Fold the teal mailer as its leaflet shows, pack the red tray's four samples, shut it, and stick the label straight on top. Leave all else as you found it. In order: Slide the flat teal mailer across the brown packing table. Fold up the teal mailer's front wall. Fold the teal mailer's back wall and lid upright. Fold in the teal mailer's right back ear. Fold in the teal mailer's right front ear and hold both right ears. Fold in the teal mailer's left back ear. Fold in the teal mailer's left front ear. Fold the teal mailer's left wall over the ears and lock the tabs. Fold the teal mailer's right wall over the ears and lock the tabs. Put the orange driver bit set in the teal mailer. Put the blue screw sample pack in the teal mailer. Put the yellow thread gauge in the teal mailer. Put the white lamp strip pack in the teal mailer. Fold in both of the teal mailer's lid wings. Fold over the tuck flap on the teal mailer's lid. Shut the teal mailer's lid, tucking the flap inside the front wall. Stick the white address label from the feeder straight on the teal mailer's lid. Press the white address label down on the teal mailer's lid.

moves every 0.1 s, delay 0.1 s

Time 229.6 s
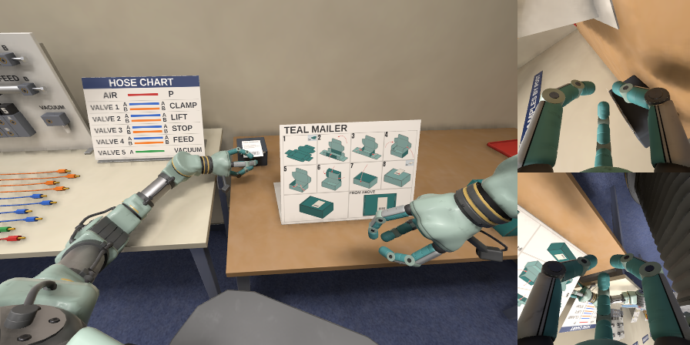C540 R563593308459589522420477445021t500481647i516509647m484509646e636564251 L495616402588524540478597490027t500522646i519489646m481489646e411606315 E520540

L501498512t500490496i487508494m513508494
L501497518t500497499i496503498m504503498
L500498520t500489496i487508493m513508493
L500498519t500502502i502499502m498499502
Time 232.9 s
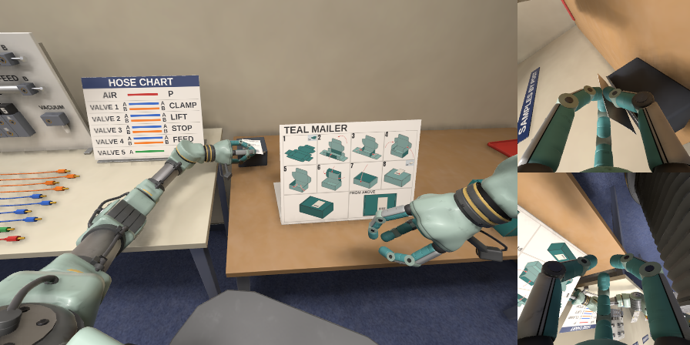C541 R563593308459589521420477445021t500481647i516509647m484509646e636564250 L495610414588524540478597490000t500507645i504496645m495497646e418600324 E520540

L500456496
L500467497
L500481498
hold
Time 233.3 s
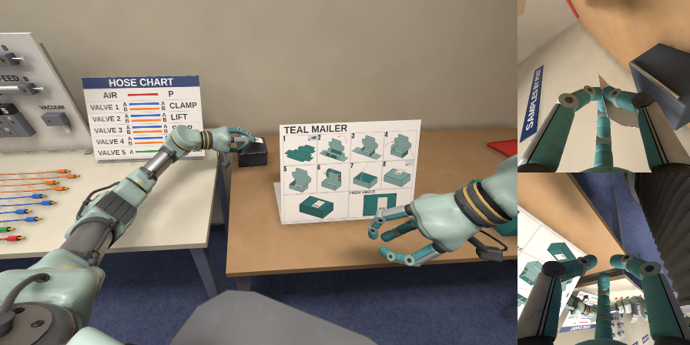C540 R563593308459589521420477445021t500481647i516509647m484509646e636564251 L495599414588524541478597490000t500507645i504496645m495497646e415595325 E520540

hold
hold
hold
hold
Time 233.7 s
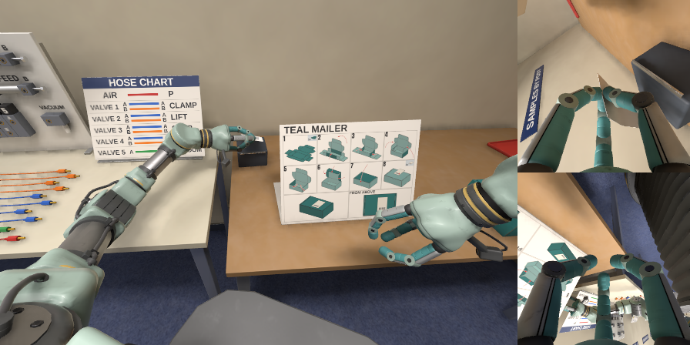C540 R563593308459589521420477445021t500481647i516509647m484509646e636564251 L495598414588524540478597490000t500507645i504496645m495497646e415594325 E520540

L501498498
hold
hold
L500498498
hold
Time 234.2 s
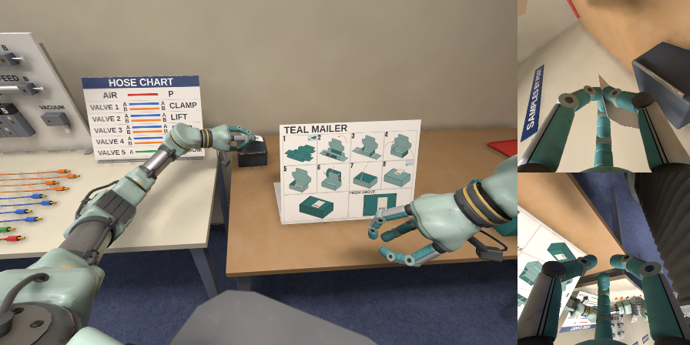C540 R563593308459589521420477445021t500481647i516509647m484509646e636564251 L495598413588524540478597490000t500507645i504496645m495497646e415594325 E520540

hold
hold
Le497491503
Le492483505
Le489477506
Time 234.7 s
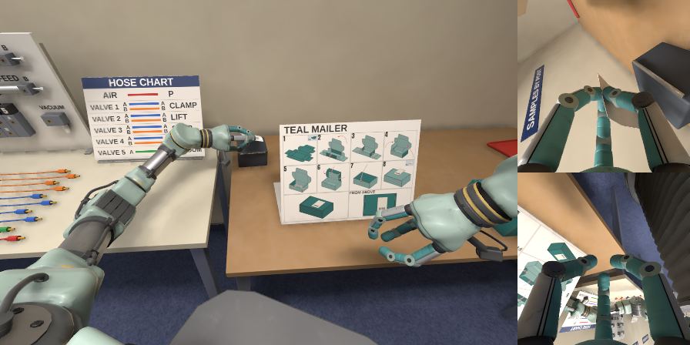C540 R563593308459589521420477445021t500481647i516509647m484509646e636564251 L495598413588524540478597490000t500507645i504496645m495497646e415594325 E520540

Le490477506
Le492478506
Le494478506
Le496479506
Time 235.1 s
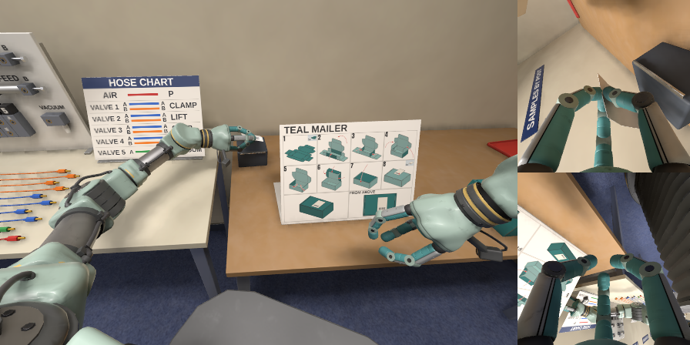C540 R563593308459589521420477445021t500481647i516509647m484509646e636564251 L495598413588524540478597490000t500507645i504496645m495497646e410585327 E520540

Le497479506
Le498480506
Le499480506
Le500481506
